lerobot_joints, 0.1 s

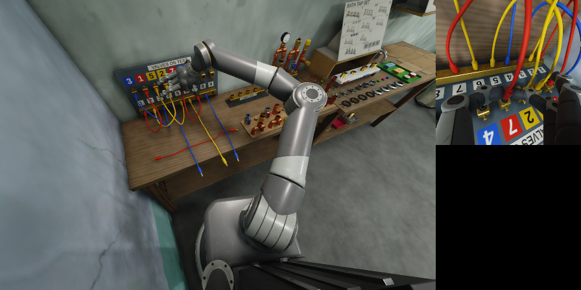R joints 36 72 96 90 -89 66 -70, 724 271 184, 35 54 -77, -40 82 40, 10, tips 0 -19 157, 30 95 177, 0 14 160, -30 94 176. Torso joints 634. Base. Camera 11 149 692, 56 -6 -83, -11 -99 0
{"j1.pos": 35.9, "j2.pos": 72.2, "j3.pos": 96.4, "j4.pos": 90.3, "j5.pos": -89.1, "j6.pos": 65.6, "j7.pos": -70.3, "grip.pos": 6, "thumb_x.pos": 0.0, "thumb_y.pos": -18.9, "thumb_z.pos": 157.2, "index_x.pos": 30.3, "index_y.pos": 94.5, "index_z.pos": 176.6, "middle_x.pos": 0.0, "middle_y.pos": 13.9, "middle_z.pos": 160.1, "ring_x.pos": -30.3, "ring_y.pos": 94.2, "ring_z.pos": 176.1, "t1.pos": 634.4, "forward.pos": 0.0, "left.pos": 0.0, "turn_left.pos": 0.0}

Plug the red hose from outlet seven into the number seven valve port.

{"j1.pos": 33.6, "j2.pos": 74.0, "j3.pos": 96.3, "j4.pos": 86.9, "j5.pos": -90.0, "j6.pos": 65.8, "j7.pos": -73.4, "grip.pos": 0, "thumb_x.pos": 0.0, "thumb_y.pos": -9.4, "thumb_z.pos": 152.2, "index_x.pos": 30.3, "index_y.pos": 94.8, "index_z.pos": 176.7, "middle_x.pos": 0.0, "middle_y.pos": -0.6, "middle_z.pos": 151.5, "ring_x.pos": -30.3, "ring_y.pos": 93.5, "ring_z.pos": 176.2, "t1.pos": 635.4, "forward.pos": 0.1, "left.pos": 0.0, "turn_left.pos": 0.0}
